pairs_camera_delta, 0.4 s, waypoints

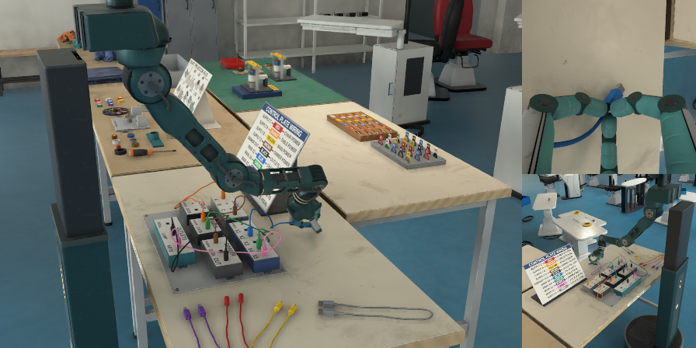R 167 166 1976, 34 61 72, 94 -18 -29, 6, tips 0 -12 135, 10 6 135, -10 6 135. Base. Camera 1744, 0 -93 -37

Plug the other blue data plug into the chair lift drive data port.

position x=+0 y=-7 z=-3 rotation rx=+0.1 ry=-0.1 rz=+0.0 grip=-5 thumb thumb_x=+0 thumb_y=+2 thumb_z=+0 index index_x=-2 index_y=-1 index_z=-1 middle middle_x=+2 middle_y=-2 middle_z=-1 | base forward=+0 left=+0 turn_left=+0.0
